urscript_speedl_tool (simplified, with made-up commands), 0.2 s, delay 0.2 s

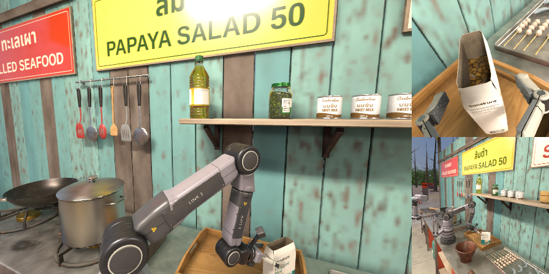R 230 477 578, 83 39 41, 45 0 -89, 85. Camera 630, 0 11 99, 100 0 0

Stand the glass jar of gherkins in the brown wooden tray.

speedl(in_tool([0.161, 0.001, -0.108, -0.01, -0.23, -0.02]), a=5)
rq_move(0)
